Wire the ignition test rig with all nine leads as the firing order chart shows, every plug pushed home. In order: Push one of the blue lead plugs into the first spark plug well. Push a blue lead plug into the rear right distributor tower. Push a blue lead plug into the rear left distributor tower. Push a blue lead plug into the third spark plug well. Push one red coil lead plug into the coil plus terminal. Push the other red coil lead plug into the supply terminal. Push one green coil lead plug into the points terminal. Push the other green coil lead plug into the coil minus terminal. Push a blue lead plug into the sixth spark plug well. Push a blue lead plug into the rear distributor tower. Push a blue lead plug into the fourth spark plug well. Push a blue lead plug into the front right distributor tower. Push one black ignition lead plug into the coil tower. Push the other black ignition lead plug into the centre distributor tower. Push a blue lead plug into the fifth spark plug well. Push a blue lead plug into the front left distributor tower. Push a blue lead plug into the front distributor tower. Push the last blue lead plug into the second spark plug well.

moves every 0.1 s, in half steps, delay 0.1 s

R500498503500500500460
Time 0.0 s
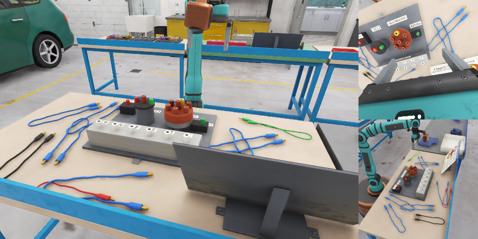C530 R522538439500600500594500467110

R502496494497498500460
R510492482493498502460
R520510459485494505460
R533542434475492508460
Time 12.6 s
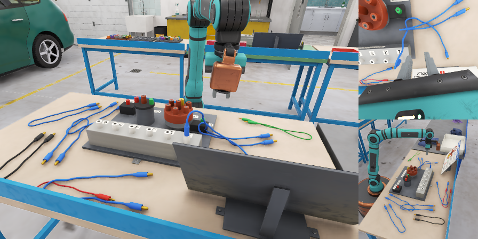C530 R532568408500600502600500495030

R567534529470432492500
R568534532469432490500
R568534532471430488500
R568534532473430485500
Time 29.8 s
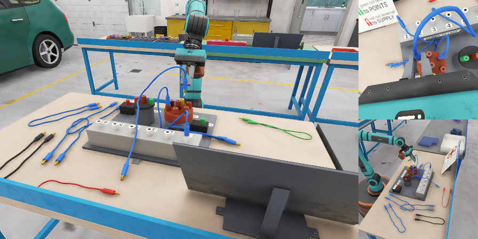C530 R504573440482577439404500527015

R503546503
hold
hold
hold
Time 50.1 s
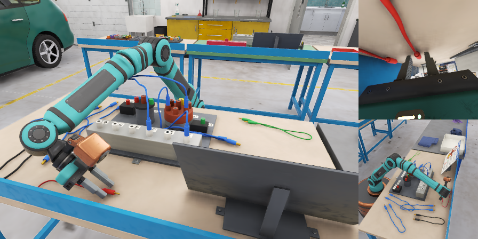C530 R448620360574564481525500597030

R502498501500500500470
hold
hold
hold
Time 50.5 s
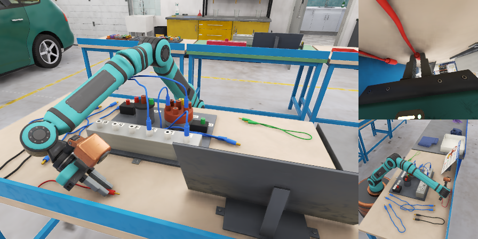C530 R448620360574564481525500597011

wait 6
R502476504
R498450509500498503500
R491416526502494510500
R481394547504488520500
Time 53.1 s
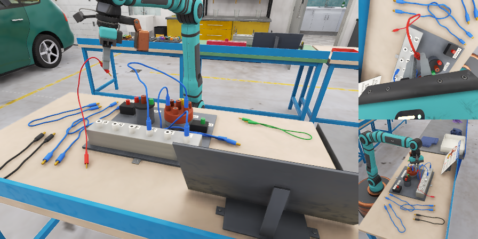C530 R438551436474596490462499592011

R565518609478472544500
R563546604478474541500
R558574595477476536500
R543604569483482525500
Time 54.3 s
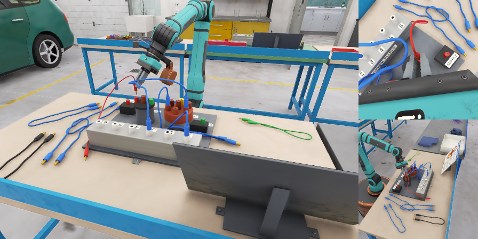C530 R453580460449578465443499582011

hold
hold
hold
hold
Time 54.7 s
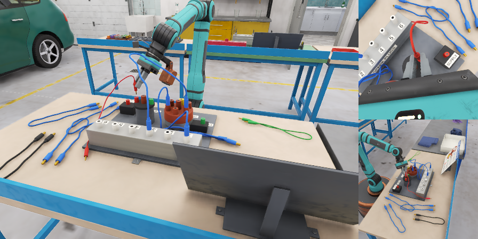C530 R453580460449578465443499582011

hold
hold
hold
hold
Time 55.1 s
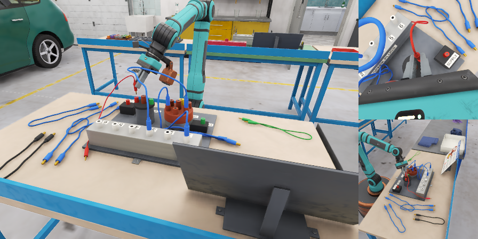C530 R453580460449578465443499582011

R500502500497500503500
R500508500495498503500
R502514501495498503500
R500516503
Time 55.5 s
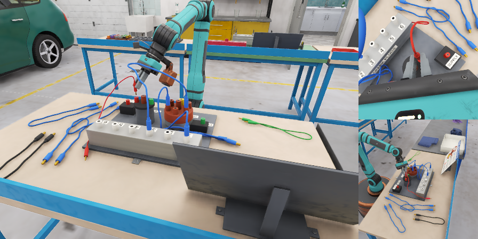C530 R453581460448577464443500582011

R500518503499500502500
R500518503
R502514501
R502506501
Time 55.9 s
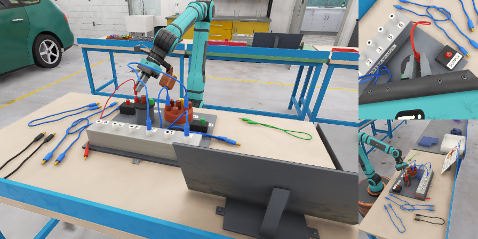C530 R453585460447576463443500582011

hold
hold
hold
hold
R502512501501500498500
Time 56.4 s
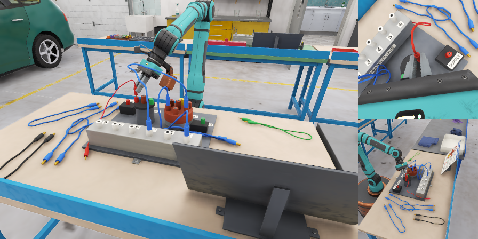C530 R453585460447576463443500582011

R502524501503500497500
R499536502504500495500
R499536502502500494500
R499532502502500494500
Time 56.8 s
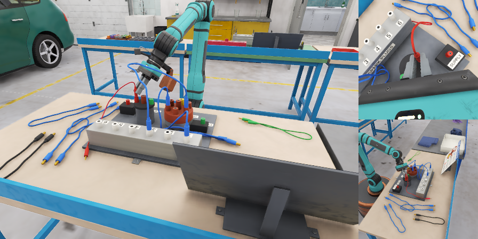C530 R453587460447577463442500582011

R500530500
R500518500504500495500
R502506501503500497500
R502500501501500498500
R502496501
hold
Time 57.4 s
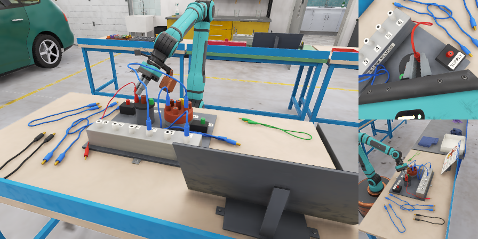C530 R453587460447576463442500582011

hold
R502496501500500500510
R502496501500500500508
hold
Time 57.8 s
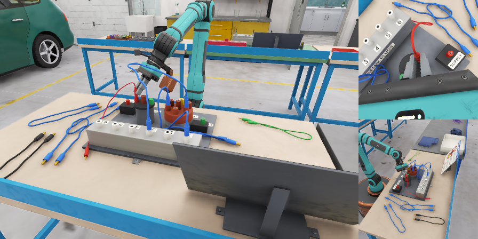C530 R453587460447577463442500582021

hold
R502496504
R512480510
R527458521
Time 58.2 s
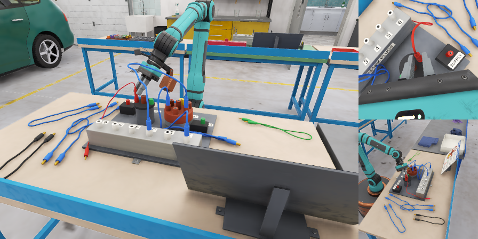C530 R453587460447577463442500582019

R547424535501500498500
R559396545504500495500
R565372548509500487500
R562358545515500479505
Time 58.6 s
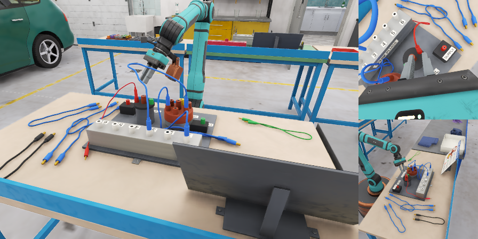C530 R461574466449578464442500582019

R548348533523500467500
R533344523531502458500
R509350502535512451500
R489366480537526448500
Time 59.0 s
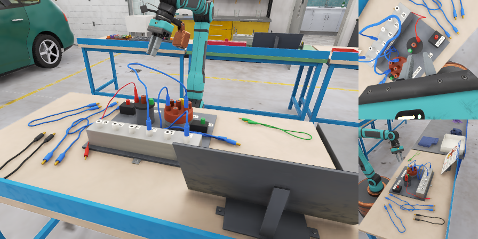C530 R470547472466591476443500582024

R467398456532544451500
R454430440528558458500
R445462429522568469500
R440482425517574475500
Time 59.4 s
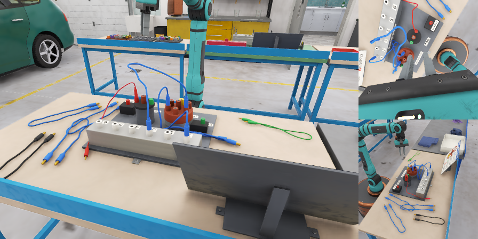C530 R464530464491600500466497594024

R436500421511576481500
R434512420509578484500
R433528416507578485500
R432542413506578487500
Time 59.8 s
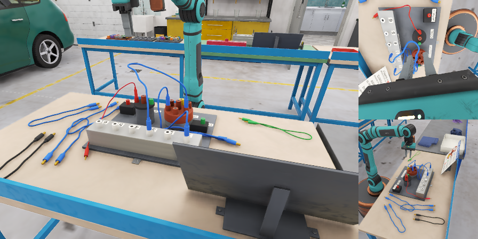C530 R453529450506600508511492599024

R429564410505578488500
R428582412505576488500
R431606414505570491500
R434620420504564493500
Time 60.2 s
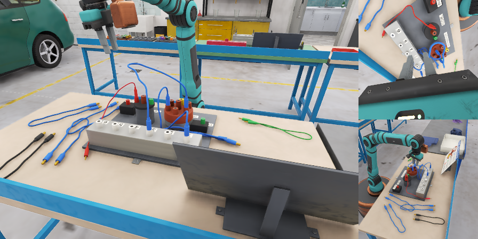C530 R440541434517598506555485582024

R442632426504556495500
R445638432504552498500
R445644435505548497500
R447644436505546497500
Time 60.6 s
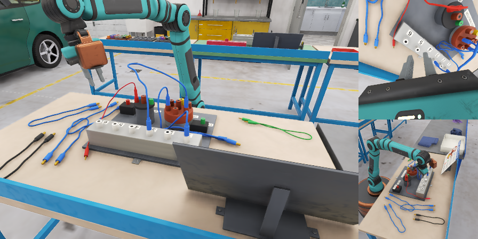C530 R428568419522597502581480554024

R447644436504546495500
R451642437503546497500
R453638441503544497500
R459628449503540497500
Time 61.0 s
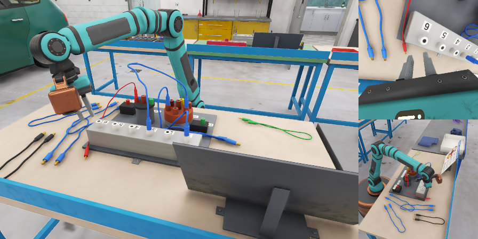C530 R420591409525597499592476532024

R470604464503530497500
R483576477501518498500
R492540491500508500500
R500516497
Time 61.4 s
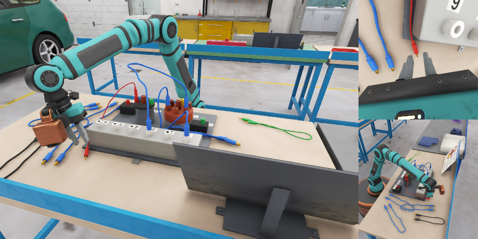C530 R414610403527596497595474515024

hold
R504496501499500502500
R502496501
hold
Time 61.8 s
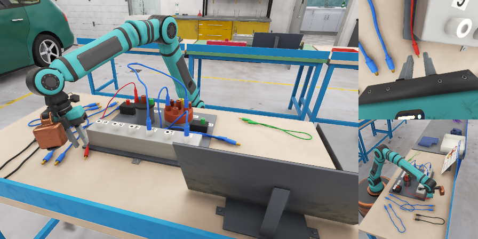C530 R414611402527596496596474514024

R502500501500500500492
R506518502497500500500
R507538504496500499500
R510550506496500499500
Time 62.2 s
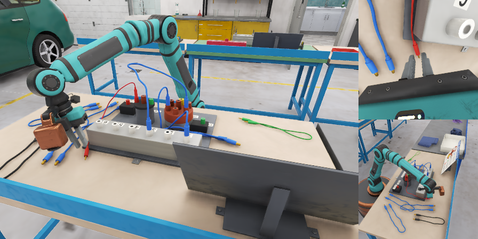C530 R414614403527596495596474515016

R509548505496500499500
R507530504
hold
hold
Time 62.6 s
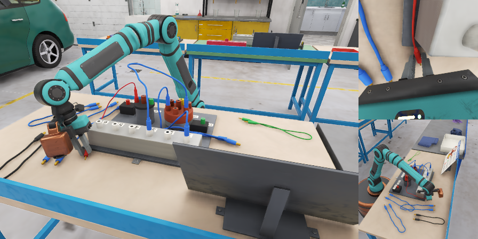C530 R415621403527596493595474515016

R502498501
R502498501500500500484
hold
hold
hold
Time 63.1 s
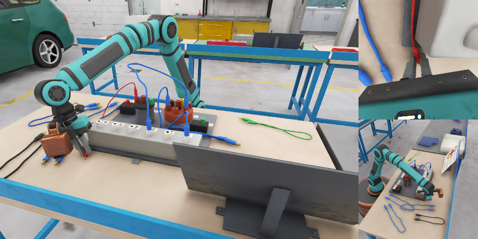C530 R415621403527596493595474515011

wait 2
R500482500499512502508
R497468497497524503500
R494464495496546507500
R494472492495560509500
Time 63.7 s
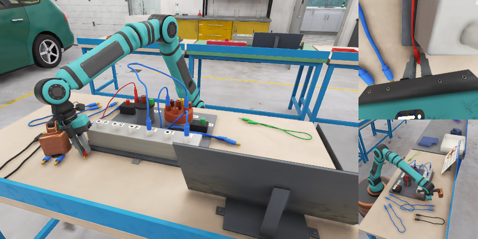C530 R415618403526596490597475507012

R494482492497572510500
R494484492497574510500
R492484493497576510500
R492486493498576511500
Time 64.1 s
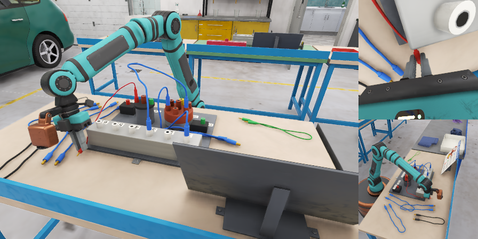C530 R413615402515597481594480471012

R492486493500576513500
R494486495501576511500
R494488495501576511500
R495486496504576511500
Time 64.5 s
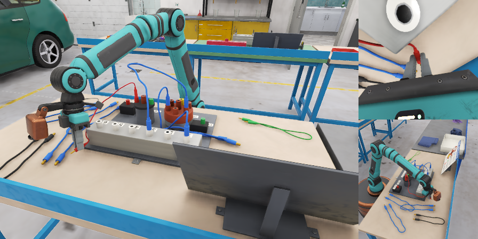C530 R411613400497597477568485428012

R495486496505576510500
R495486496506576511500
R495486496508576509500
R495486496508576509500
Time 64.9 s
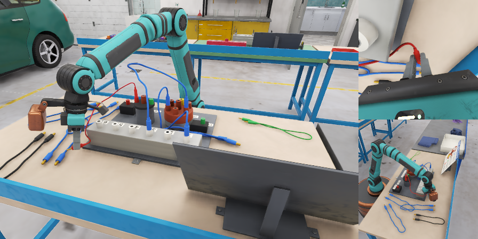C530 R410611399484597484534490406012

R494488498508576507500
R497490497509576505500
R497498497510574503500
R500510497510570503500
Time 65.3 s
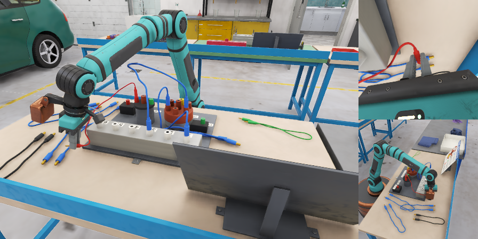C530 R409610399475597498488495401012

R500532497509554502500
R500548500504536501500
R500554503503518500500
R500550503503508503500
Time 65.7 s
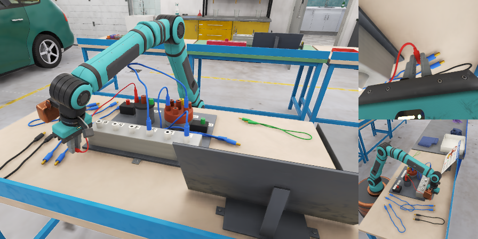C530 R409614398475596513454500411012

R502532501511502520500
R502514501521500540500
R503498500530500555500
R503494500533500560508
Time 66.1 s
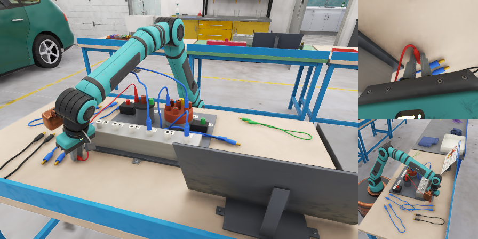C530 R408621398467592519451500413012

R501496498533500560500
R503498500531498556500
R503498500521498540500
hold
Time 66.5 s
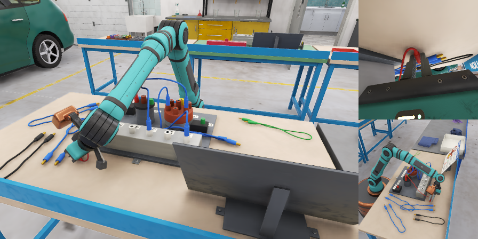C530 R408620398437569536451500413013

hold
hold
hold
hold
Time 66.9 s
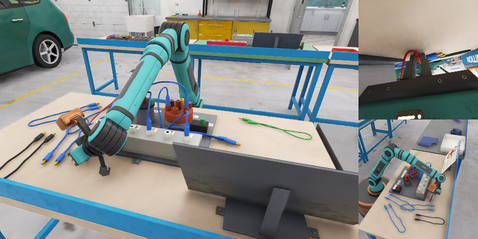C530 R409620398431562538451500413012

hold
R502500501498500496510
R502498501497500495494
R502496501497500495490
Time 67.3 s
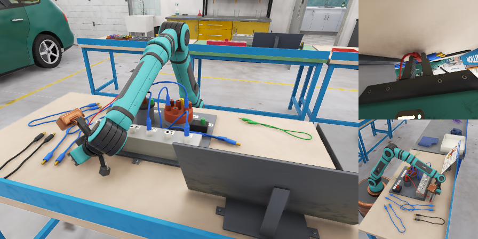C530 R409620398432563538451500413022

R502496501497500497482
hold
hold
hold
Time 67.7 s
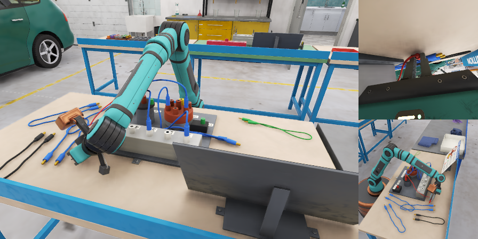C530 R409620398433564537451500413011

hold
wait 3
R500476503
R500450503
R502408510498502496500
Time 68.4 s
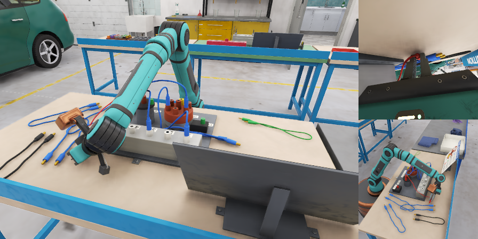C530 R409619398433564537451500413011

R507382522495504490500
R516368548489508480500
R525376575481512467500
R533398605473516455500
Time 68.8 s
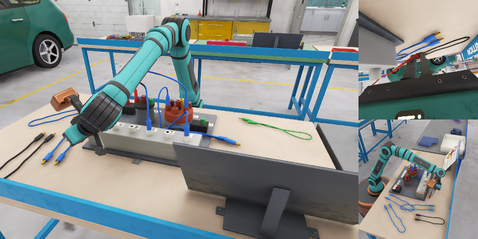C530 R410602401437569537449500414011

R539424623465518446500
R544452636460520442500
R547470638456522441500
R550482638455522442500
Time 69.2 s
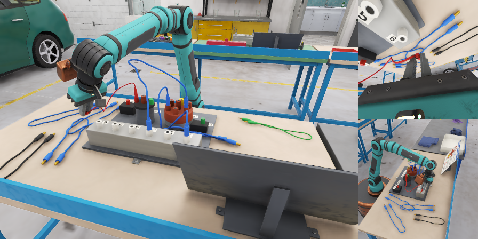C530 R417587424469592523439500420011

R550484638453522444500
R550484638452522445500
R550482638451522447500
R550486638448522450500
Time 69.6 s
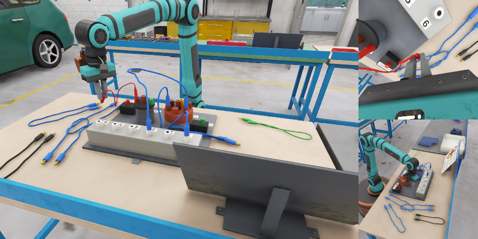C530 R426584449504600496429500430011

R550490635447522452500
R548504625450520457500
R544518609455518464500
R531534574468512475500
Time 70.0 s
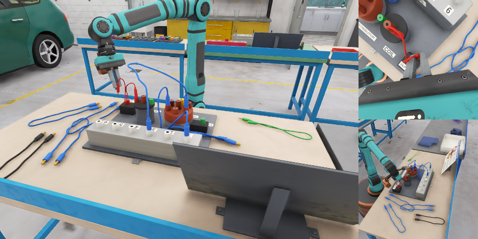C530 R435584472529588462420500440011

R517542544482506487500
R507532517494502495500
hold
hold
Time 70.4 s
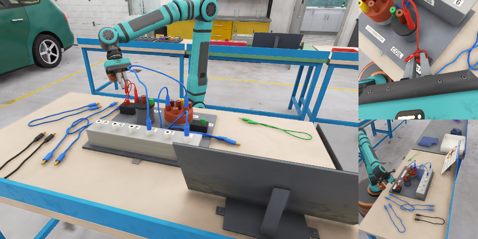C530 R438590480534580451418500443011

hold
R502504501
R502510501
R502514501
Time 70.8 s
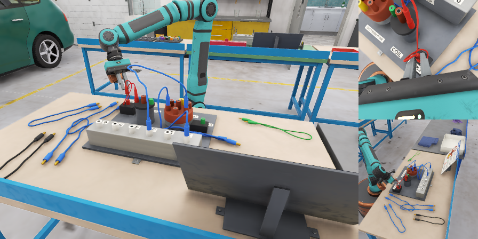C530 R438591480534580451418500443011

R502516501
R503518503
R503518503
R502512501
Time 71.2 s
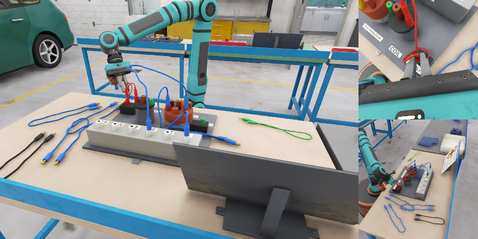C530 R438594480534580451418500443011

hold
hold
hold
R502512501502500501500
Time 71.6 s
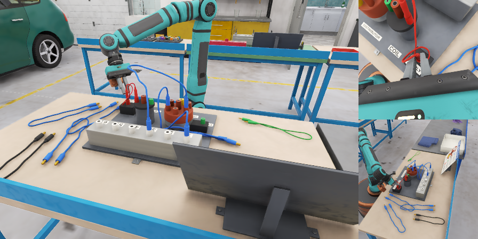C530 R438595480534580451418501443011

R502524501503500503500
R502534501505500504500
R502534501505500504500
R502530501505500504500
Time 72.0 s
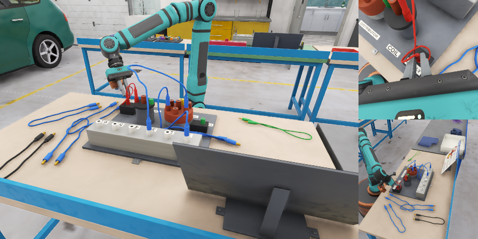C530 R438598480534580451418500443011

hold
R502518501506500502500
R502506501504500501500
R502500501502500501500
R502496501
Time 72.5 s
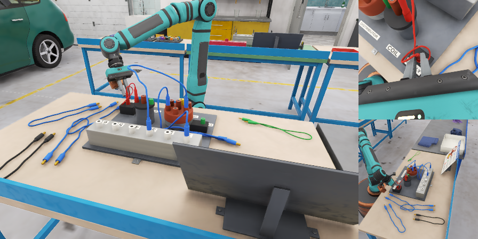C530 R438598480534580451418500443011

hold
R502496501500500500500
hold
hold
R502496501500500500510
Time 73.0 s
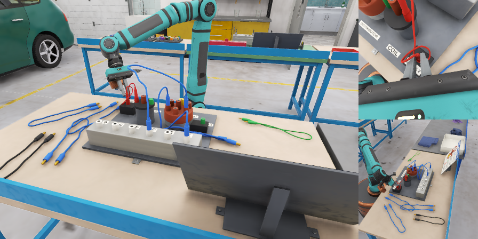C530 R438598480534580451418501443011

R502496501499500502508
hold
hold
R502494504
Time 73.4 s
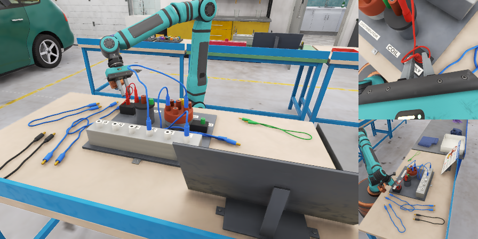C530 R438598480534580451418500443019

R498482509
R491462516
R483434525506500502500
R478408534510500506500
